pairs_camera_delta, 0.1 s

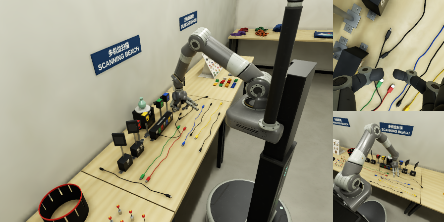R 111 -10 1632, 11 80 59, 99 -9 -7, 17, tips 0 -21 158, 30 124 157, 0 19 160, -30 124 157. Base. Camera 956, -8 -85 -52

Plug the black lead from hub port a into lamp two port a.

position x=-6 y=-7 z=+24 rotation rx=+1.7 ry=+10.1 rz=+6.3 grip=-1 thumb thumb_x=+0 thumb_y=+0 thumb_z=+0 index index_x=+0 index_y=+0 index_z=+0 middle middle_x=+0 middle_y=+0 middle_z=+0 ring ring_x=+0 ring_y=+0 ring_z=+0 | base forward=+0 left=+0 turn_left=+0.0
